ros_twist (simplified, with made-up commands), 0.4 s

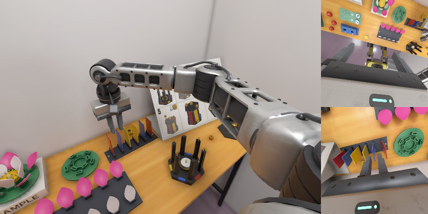R 523 -190 123, 0 0 -100, 5 100 0, 18. L 400 140 469, 0 0 -100, 0 -100 0, 110. Base. Camera 109 -56 483, 65 -52 -55, -63 -78 0

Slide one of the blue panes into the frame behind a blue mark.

right_twist: {linear: {x: 0.003, y: 0.000, z: -0.065}, angular: {x: 0.00, y: 0.00, z: 0.00}}
right_gripper: {position: 0.018}
left_twist: {linear: {x: 0.000, y: 0.000, z: 0.000}, angular: {x: 0.00, y: 0.00, z: 0.00}}
left_gripper: {position: 0.110}
cmd_vel: {linear: {x: 0.000, y: 0.000}, angular: {z: 0.000}}
